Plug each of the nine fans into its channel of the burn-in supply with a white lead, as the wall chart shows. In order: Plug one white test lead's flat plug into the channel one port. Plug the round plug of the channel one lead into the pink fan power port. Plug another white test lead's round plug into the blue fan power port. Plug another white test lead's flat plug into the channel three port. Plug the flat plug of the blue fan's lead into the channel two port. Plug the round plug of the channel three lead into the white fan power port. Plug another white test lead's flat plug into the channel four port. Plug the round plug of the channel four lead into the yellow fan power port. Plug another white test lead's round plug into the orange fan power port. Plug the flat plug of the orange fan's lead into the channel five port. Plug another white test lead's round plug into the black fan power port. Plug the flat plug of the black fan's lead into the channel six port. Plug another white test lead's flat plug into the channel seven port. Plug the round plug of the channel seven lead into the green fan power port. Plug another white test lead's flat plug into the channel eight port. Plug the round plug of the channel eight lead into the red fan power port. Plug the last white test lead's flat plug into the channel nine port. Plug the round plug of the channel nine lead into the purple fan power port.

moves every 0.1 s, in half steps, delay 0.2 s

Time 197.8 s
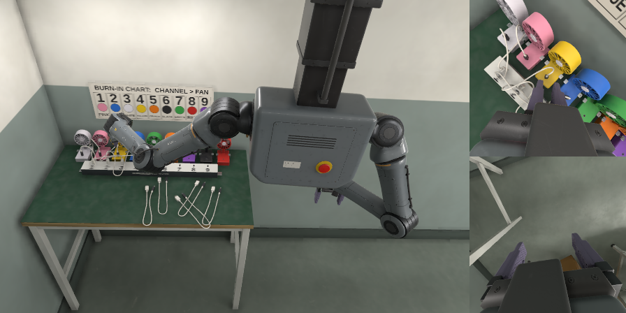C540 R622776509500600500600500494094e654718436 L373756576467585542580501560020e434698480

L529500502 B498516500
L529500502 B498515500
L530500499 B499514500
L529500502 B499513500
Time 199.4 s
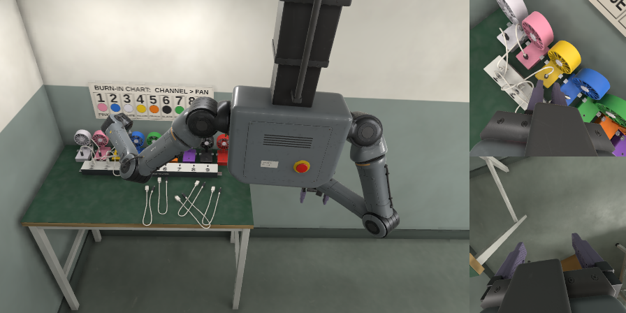C540 R606776509500600500600500495094e638718435 L373756576468585542580501560020e424704475

hold
L498514501500500500505
L498532501500498500500
L497550504503498501500
L493560508503498501500
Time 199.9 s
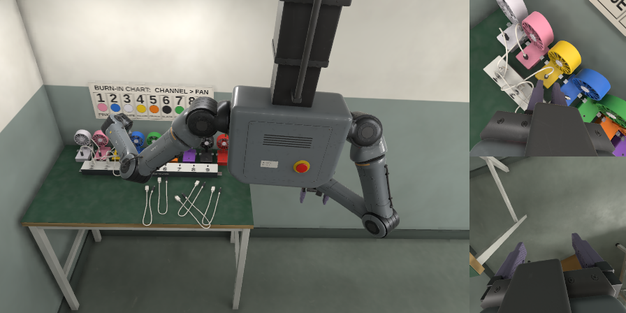C540 R606776509500600500600500495094e638718435 L373757576467585542580501560020e424704475

L489564510503496501497
L486558513
L489548514
L491534513500500500507
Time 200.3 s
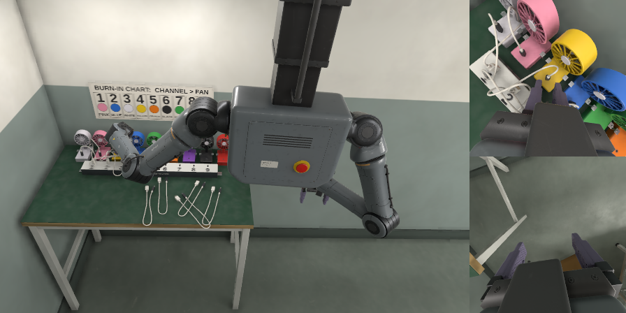C540 R606776509500600500600500495094e638718435 L371770578466584542579500562025e425706476

L494516507
hold
hold
L500502500
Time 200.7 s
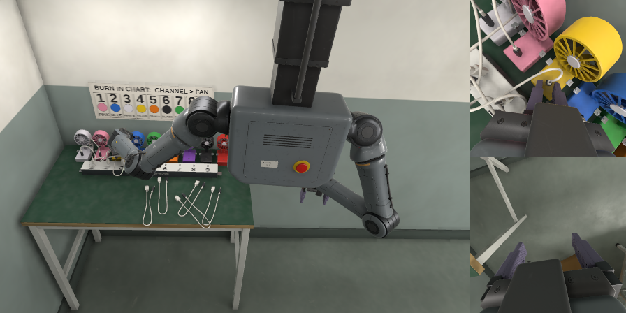C540 R606776509500600500600500495094e638718435 L369778580466584542578500562022e426706481

hold
hold
hold
L500500500500500500478
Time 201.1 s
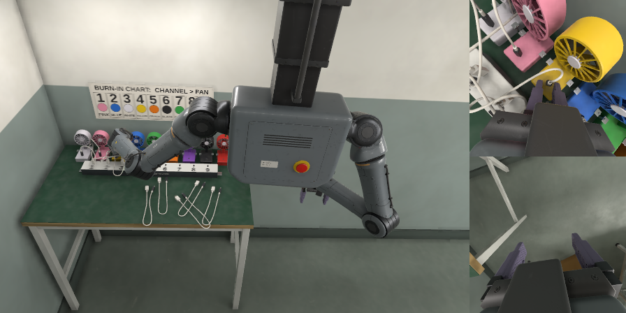C540 R606776509500600500600500495094e638718435 L369778580466584543578500562022e426706481

hold
hold
hold
hold
hold
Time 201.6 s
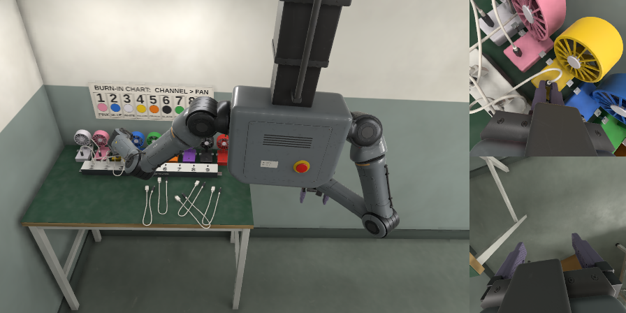C540 R606776509500600500600500495094e638718435 L369778580466584543578500562011e426706481

hold
hold
L502502499
L502504499
L502508499
L502510499
L502512499
L504514498
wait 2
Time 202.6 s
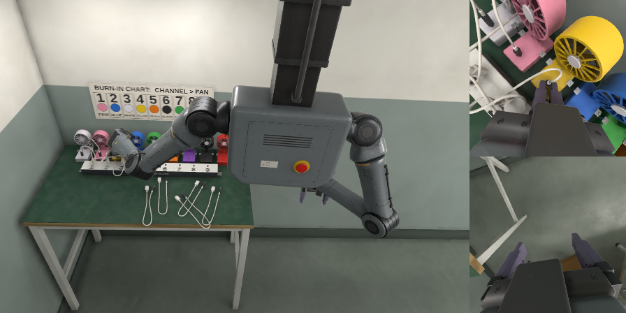C540 R606776509500600500600500495094e638718435 L369778580466584543578500562011e426706481

hold
L504516498
L503518496
L503520496
L503522496
hold
